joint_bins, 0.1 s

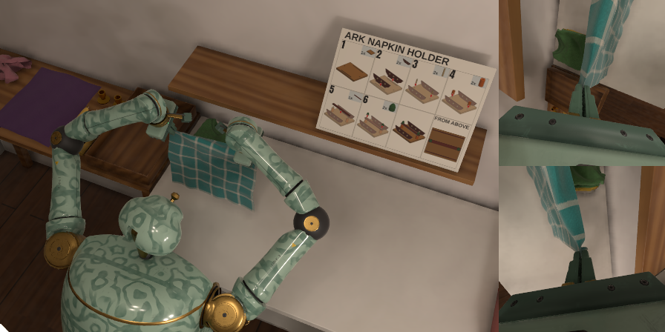R joints 143 29 -81 91 140 -127 18, 593 -130 305, 44 0 -90, 90 1 44, 3. L joints 137 29 -74 92 142 -135 24, 588 136 305, 44 -1 -90, -90 0 -44, 2. Torso joints 122. Base. Camera -445 -531 1648, 58 23 -78, 38 -93 1

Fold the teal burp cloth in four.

125 127 129 125 124 129 125 12 124 126 131 124 125 126 126 0 129 128 128 128
